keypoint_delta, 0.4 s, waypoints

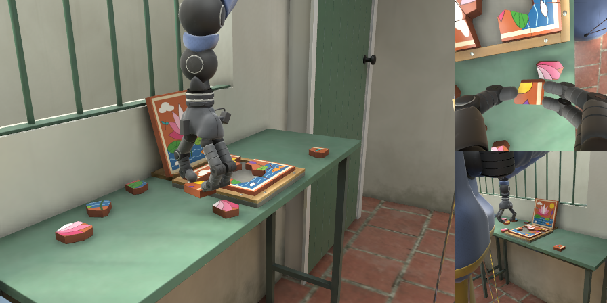R -63 324 838, -1 100 -1, 67 0 -74, 43, tips 0 -35 160, 15 30 160, -15 31 160. Base. Camera 1189, -1 28 96, 100 2 0

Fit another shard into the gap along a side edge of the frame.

R535500608499501462509501541t500507497i500494498m500494498 B500500500
